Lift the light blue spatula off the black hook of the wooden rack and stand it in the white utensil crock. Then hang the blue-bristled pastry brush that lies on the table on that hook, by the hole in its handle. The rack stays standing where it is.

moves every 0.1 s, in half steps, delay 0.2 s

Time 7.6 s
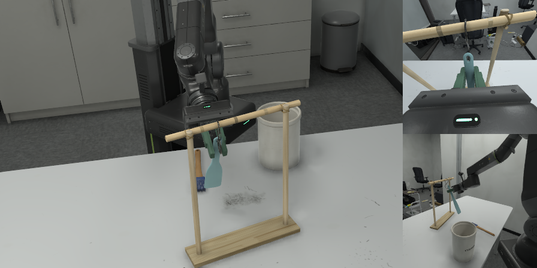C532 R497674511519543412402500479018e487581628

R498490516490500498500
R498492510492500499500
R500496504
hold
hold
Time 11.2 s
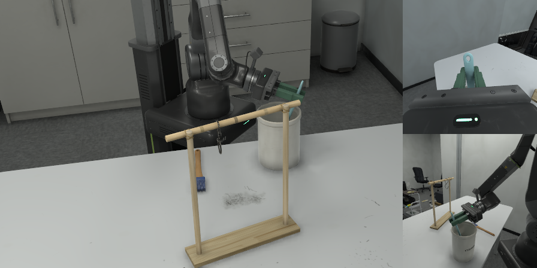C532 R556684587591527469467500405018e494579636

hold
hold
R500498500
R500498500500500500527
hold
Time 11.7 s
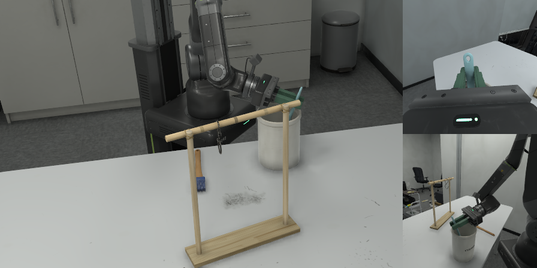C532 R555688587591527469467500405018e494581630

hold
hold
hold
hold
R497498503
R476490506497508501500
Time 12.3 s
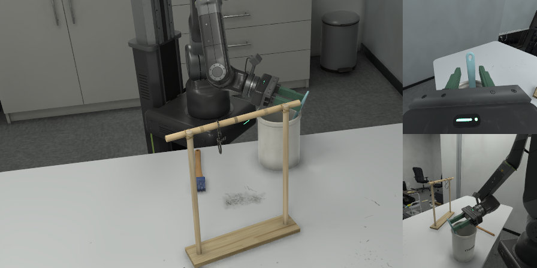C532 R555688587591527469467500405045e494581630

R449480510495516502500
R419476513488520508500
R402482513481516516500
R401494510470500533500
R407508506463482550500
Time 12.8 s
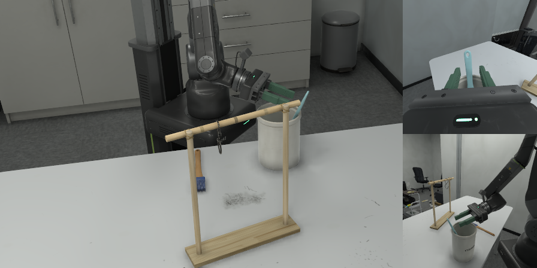C532 R545684589587528459459495409045e490578641

R411522501464470559500
R412532499469464561500
R415540498476458561500
R417544497480452561500
R422550497485448559500
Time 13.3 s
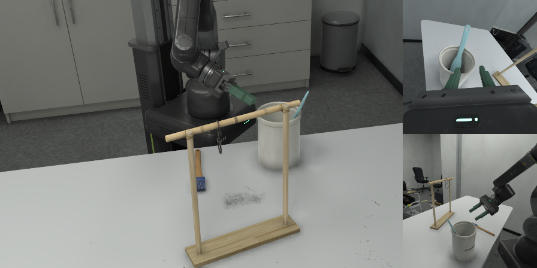C532 R520687591577551461484456411045e489576659

R425554498490444556500
R430558498496440552500
R435558496500438549500
R441560496503436546500
R447558498506434543500
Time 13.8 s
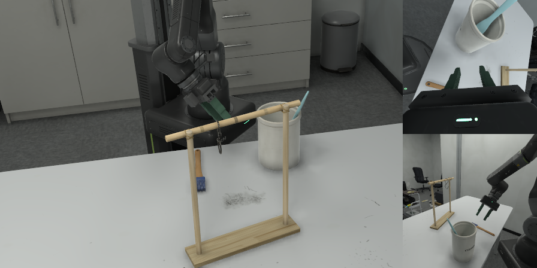C532 R500700591556582487549455426045e487576650

R453558499509432538500
R457558500512430535500
R463558500513430531500
R470558501515436527500
R478558500516456519500
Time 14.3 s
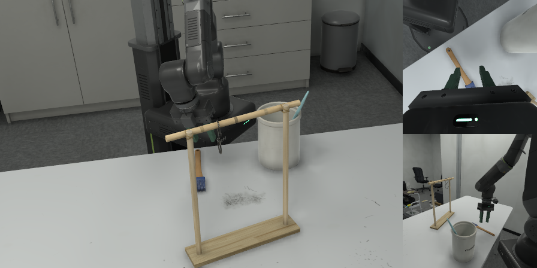C532 R486716591522596517594484469045e489581629

R488552502517478511500
R494532504511492504500
hold
R501500503
hold
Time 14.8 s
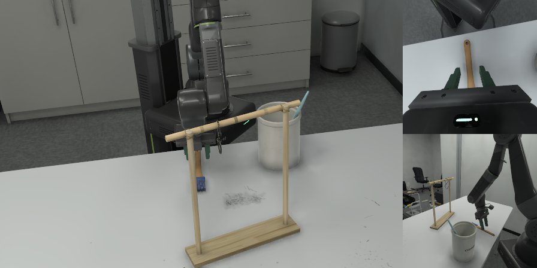C532 R480729591500594535600500502045e494590609

hold
hold
R500512506
R500524511
R502526512
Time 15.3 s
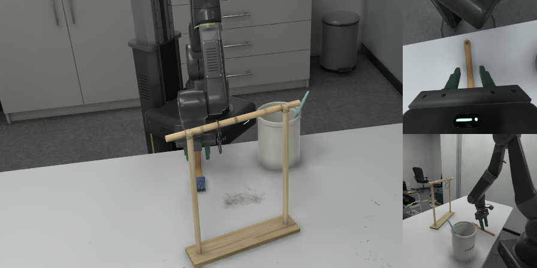C532 R480729591500594534600500502045e494590609

R503520510
R500512506
hold
hold
R502498501499500502460
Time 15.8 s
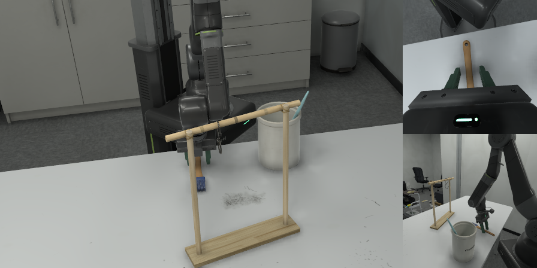C532 R480735593500594535600500502045e495593604

R502498501499500502460
R501500503500500500460
hold
R499500502500500500468
hold
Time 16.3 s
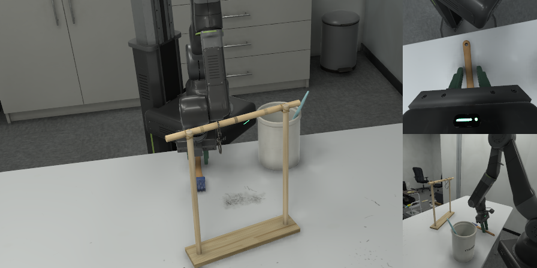C532 R481735593499594535600500502021e495593604

hold
R502498501
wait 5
R500478500492500499500
R501454496484500498500
R503434488478506496500
R506426481473516493500
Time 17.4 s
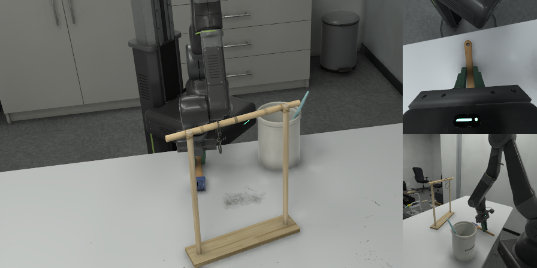C532 R481733593499594533600500502015e495592606

R508426475471536486500
R511432472470556477500
R513438467474566473500
R514444465478568470500
R514446460479568466500
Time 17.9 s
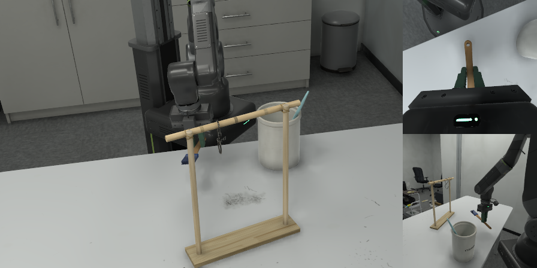C532 R482715587513599507597488478015e490580632

R513448458480566464500
R512448453483566461500
R514448449487566458500
R513450445490564455500
R513452445491562453500
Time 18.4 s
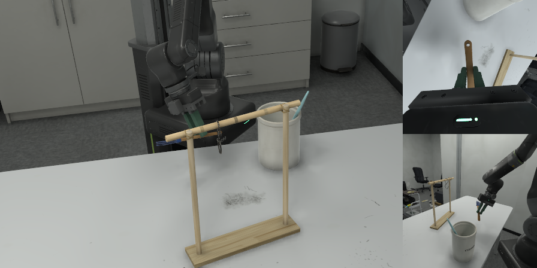C532 R485701576537589472558455432015e487577648

R512454442491560451500
R513456441493558448500
R511460440496556445500
R509462439499554444500
R511466440500552442500
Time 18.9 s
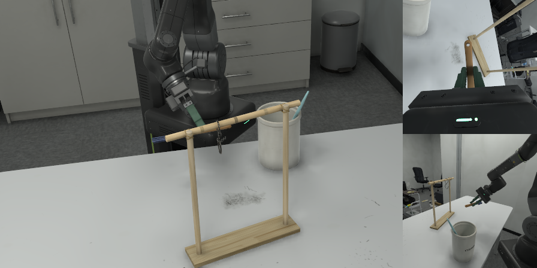C532 R488688561546566441489438422015e486576650

R511470440500550440500
R508474441501548438500
R508476443504546437500
R509482445505542439500
R509486450504536446500
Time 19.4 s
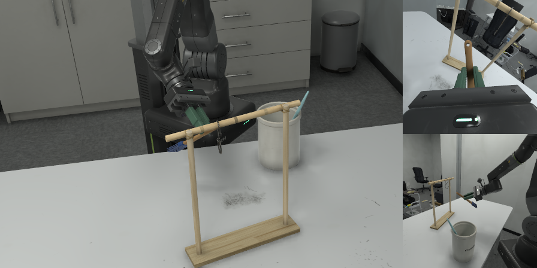C532 R490680544541542419427462443015e482578643

R510490454502524462500
R509494461500512478500
R508496475500504489500
hold
hold
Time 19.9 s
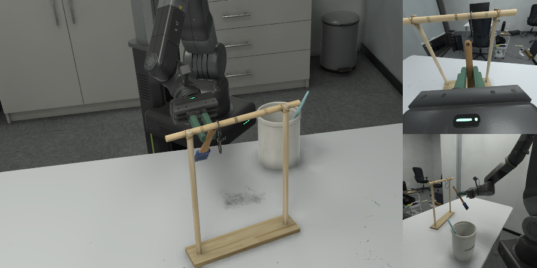C532 R491676530532528410406499466015e480580634

hold
R505496483501500503500
R510492463505500504500
R512494460506500502500
R509498471504500501500
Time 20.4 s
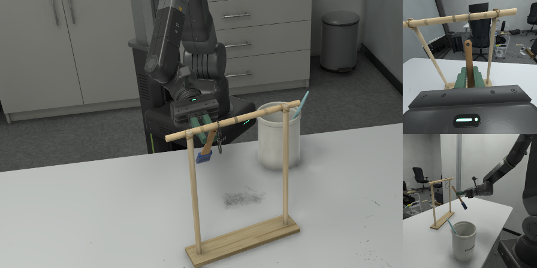C532 R492676528532528410406500467015e481580632

R506502481506500502500
R504502489507500503500
R501502496513500505500
R502498501517500507500
R500496504519500507500
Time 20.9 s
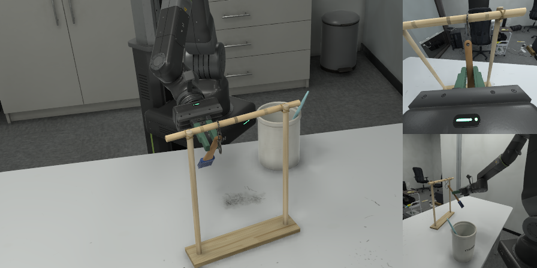C532 R494676520532534411406500467015e482581630

R499496504517502507500
R499496504515502506500
R499496504515502506500
R500498504515500506500
R499498502513500505500
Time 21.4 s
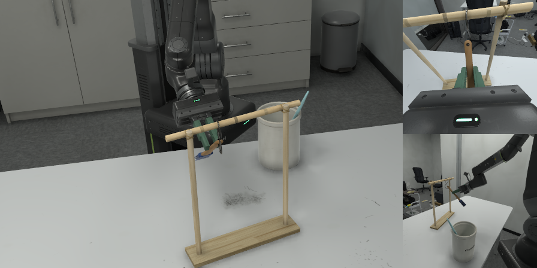C532 R493675520529548418406500467015e486579634

R501502498
R501508496498500499500
R503512497493500497500
R503510497489500496500
R503508497487500495500
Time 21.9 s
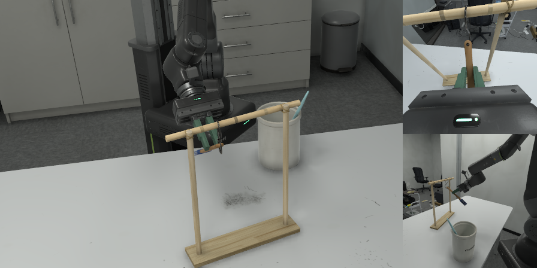C532 R493676520528556422406500467015e488579634

R502506494485500494500
R504508495485500494500
R504508495483500493500
R503506493481500494500
R504506491479498494500
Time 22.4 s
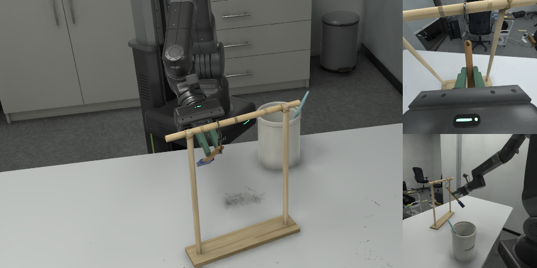C532 R494679518530545416406500467015e485581629

R506508490476498490500
R505510487470500488500
R505512483466500489500
R506510481464500488500
R508508480465500486500
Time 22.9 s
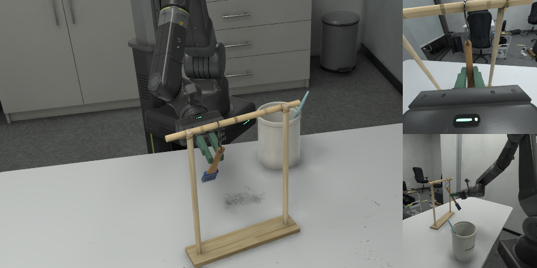C532 R495681515532525409406500467015e478586617

R507508481465500486500
R509508482464498488500
R509504482464498488500
R509502482467500487500
R509502484470500488500
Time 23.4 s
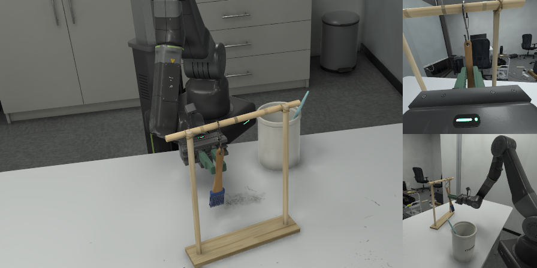C532 R496684509533491406406500467015e472601596

R507502492480498492500
hold
hold
hold
R499500502500500500530
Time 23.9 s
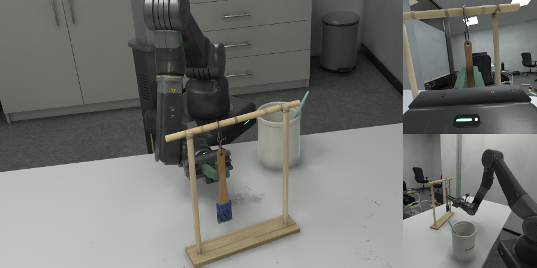C532 R498685506532469410406500467015e471613583

hold
hold
hold
hold
hold
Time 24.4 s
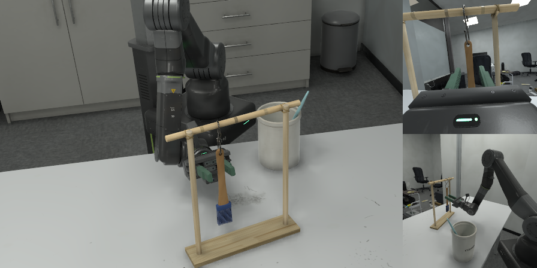C532 R497685506532469410406500467045e471613583

R500498506
R491496527502500501500
R482494551504500501500
R477482568511500504500
R475470574522500509500
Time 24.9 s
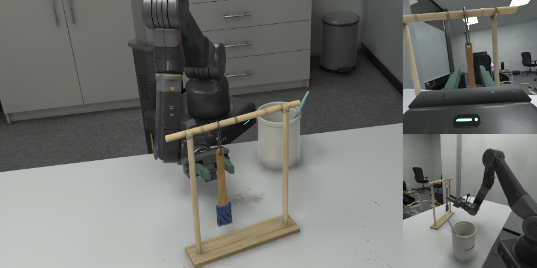C532 R496685509532470410406500467045e470612584

R478464567524500510500
R482470551522500509500
R489484528515500506500
hold
hold
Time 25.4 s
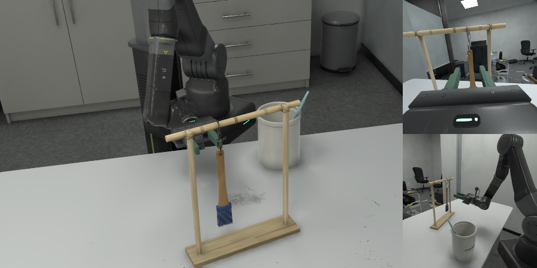C532 R491678525533488406406500467045e468596604

R503498499
hold
hold
hold
hold
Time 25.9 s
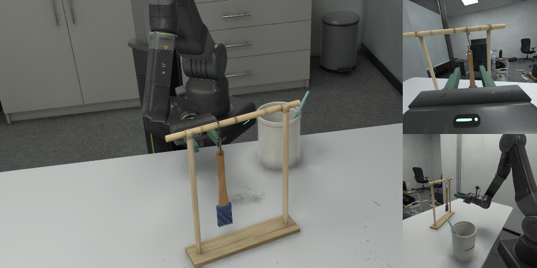C532 R491678526533490406406500467045e468594607

hold
hold
hold
hold
hold
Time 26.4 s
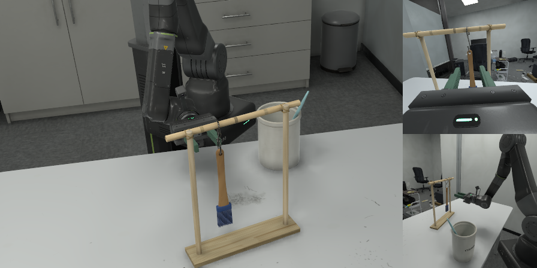C532 R491678526533490406406500467045e468594607

hold
hold
hold
hold
hold
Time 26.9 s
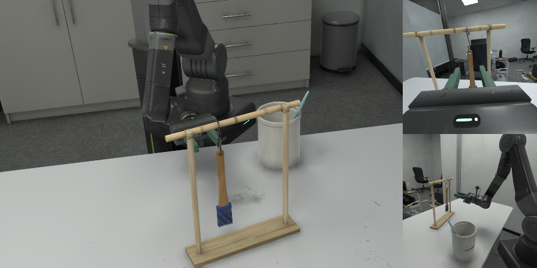C532 R491678526533490406406500467045e468594607

done
